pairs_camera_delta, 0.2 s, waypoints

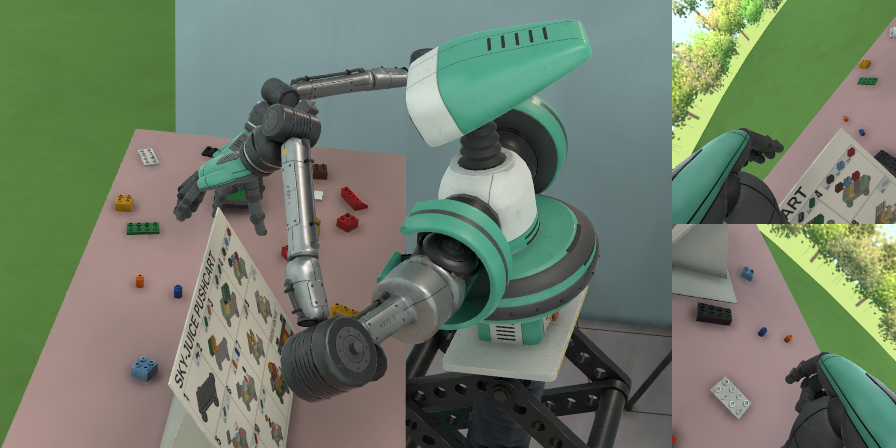R -188 -40 2064, -8 82 57, -75 33 -57, 60, tips 15 -5 124, 15 98 126, 6 44 74, -10 40 66, -21 39 60. L -167 -10 1633, -8 82 57, 92 28 -27, 96, tips 15 12 123, 21 -106 124, 4 -106 125, -12 -107 122, -28 -104 102. Base. Camera 1251, 8 -82 -57

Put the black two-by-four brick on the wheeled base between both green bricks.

R: position x=+5 y=+70 z=-90 rotation rx=-8.7 ry=+22.8 rz=+11.9 thumb thumb_x=+0 thumb_y=+0 thumb_z=+0 index index_x=+0 index_y=+0 index_z=+0 middle middle_x=+0 middle_y=+0 middle_z=+0 ring ring_x=+0 ring_y=+0 ring_z=+0 little little_x=+0 little_y=+0 little_z=+0 | L: position x=+0 y=+0 z=+0 | base forward=+0 left=+0 turn_left=+0.0
